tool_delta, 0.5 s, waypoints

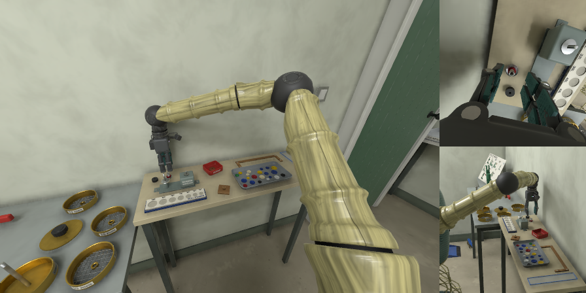R -249 390 570, 0 100 0, 27 0 -96, 46. Camera 465, 0 46 89, 100 0 0

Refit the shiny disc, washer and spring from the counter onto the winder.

R499498556501500499500
